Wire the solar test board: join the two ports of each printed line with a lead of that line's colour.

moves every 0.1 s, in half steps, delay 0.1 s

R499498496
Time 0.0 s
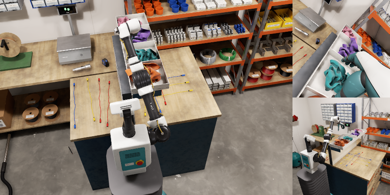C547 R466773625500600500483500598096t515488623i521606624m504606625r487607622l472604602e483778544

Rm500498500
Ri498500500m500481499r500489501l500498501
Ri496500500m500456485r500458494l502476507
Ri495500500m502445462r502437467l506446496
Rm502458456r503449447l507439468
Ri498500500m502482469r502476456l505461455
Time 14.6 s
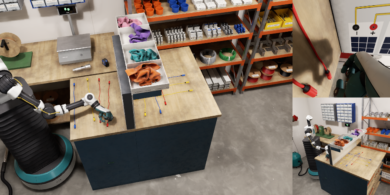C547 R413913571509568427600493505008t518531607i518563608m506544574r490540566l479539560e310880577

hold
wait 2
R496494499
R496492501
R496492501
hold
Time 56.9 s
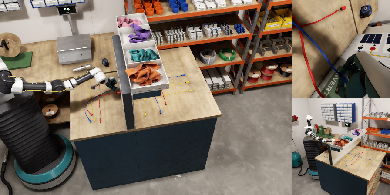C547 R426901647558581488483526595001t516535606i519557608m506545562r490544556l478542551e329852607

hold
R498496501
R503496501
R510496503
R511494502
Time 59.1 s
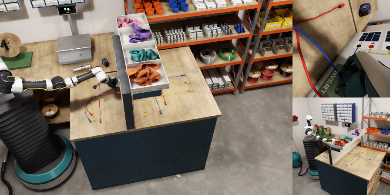C547 R428900647558581488483526595001t517535606i519557608m506545562r490544556l478542551e331845609

R504492501t502517491i504483488
R503492501t502519489i504481486
Rt503522487i505479484
Rt503524485i505477482
Rt504525484i506476480
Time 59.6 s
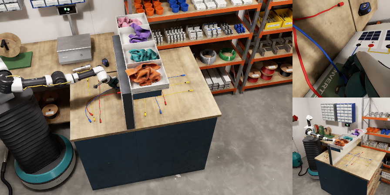C547 R430900648558581488483526595001t517535606i519557608m506545562r490544556l478542551e334835611

R496492499t502519489i504481486
R493494498t500507497i501493496
R491496499499500498500t500499500i500501500
R491496499501498491500t500496501i499503500
R489496498504494482500t500494501i499505500
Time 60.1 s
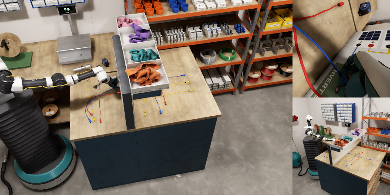C547 R430900648558581488483526595001t517535606i519558608m506545562r490544556l478542551e333841610

R488498496504494477500t500494500i499507499m500499505r500498503l501498502
R489498498504494475500t500497500i499505500m500498507r500496505l500499503
R489498500505492468500i500502500m500498508r500498504l501498506
R487500500506488457500t500501500m500500506r500498504l500499503
R485500499508486450500m500501505r500498503l501498503
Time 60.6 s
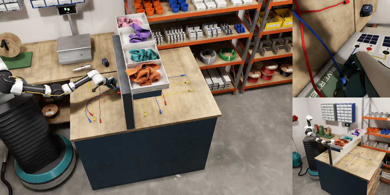C547 R429899648572569494483526595011t517528607i517565608m506543568r490541559l478541553e324861603

R487498498509486448500r500499503l500499503
R486498497509486448500
R487500498509486448500m500500501r500500502
R490498497508490463500r500500502l500500501
R495498498504496482500
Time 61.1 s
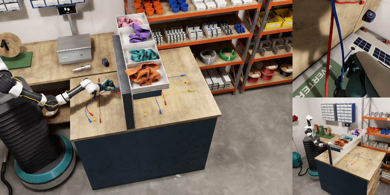C547 R426898648594532508483526595010t517529607i518565608m506544574r490539564l478539558e311877592

Rr500501501
Rr500501501
hold
R496496501
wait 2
R499496503
hold
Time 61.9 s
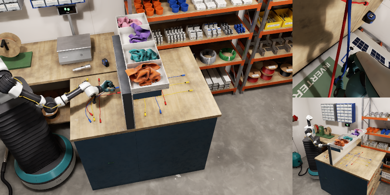C547 R426898648597519511484526595010t517530607i518565608m506543574r490540566l478539559e310879590

hold
hold
R500496500t500505500i500495500
R503496501
Ri500495500
Ri501495500
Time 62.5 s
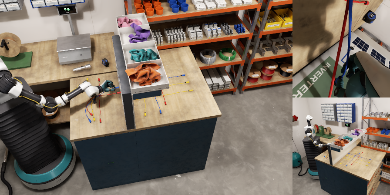C547 R427898648597519511484526595005t517533607i518562608m506543574r490540566l478539559e310878591

Ri501495500
R496496501t501496500i501494500
Rt500496500i500494500
Rt500499499i500499499
R497494499t500505498i500497497m500500499r500500499
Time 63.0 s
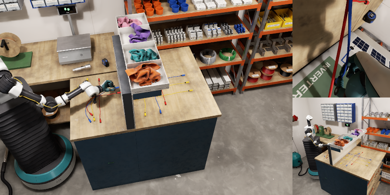C547 R427898648597520511484526595002t518532606i519554609m506543574r490540566l478539559e311878591

R499492498t501510496i501494495m500500497r500500497l501501498
R506492500t501513495i502490494
R513492502t501512494m500500497r500500497l501501497
R520490501t501512494i502489493m500500497r500500497
R524490502m500500497l500500498
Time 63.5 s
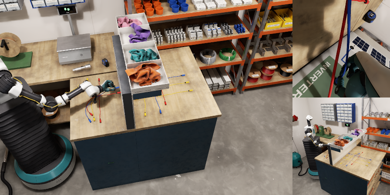C547 R427898648597520512483526595000t518535606i519554607m506544571r490540563l479540557e311877591

R526492501t501512494m500500497r500500497l500500498
R526492501m500500497l500500498
R532492501m500500497r500501497l500501498
R537492503
R537492503i500487495m500500497r500501498l500501498
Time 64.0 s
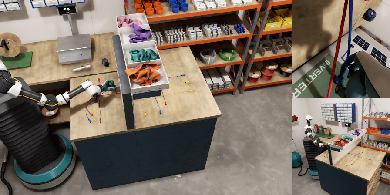C547 R429897649597520512483526595000t518536604i521556606m506544567r490540560l479540554e314875593

hold
Rt501511497m500501498r500501498l500501498
R535492502
R532492501t500508498i499489497
R515494501t500503499i499496499r500500501l500500501
R497496499t500499500i500501500m500499501r500499501l500499501
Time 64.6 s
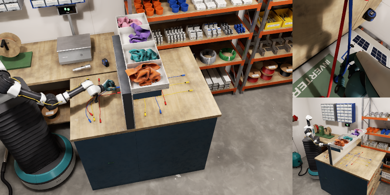C547 R430897649597521512483526595000t518536603i522556605m506545563r490542556l478542551e315874593

R494496500t501496500i501503500
R494494500500500500500
R488488502499502504500
R480480503501504508500t500501500
R464478496501510519500t499500502i498503502m500500505r500500503l501499503
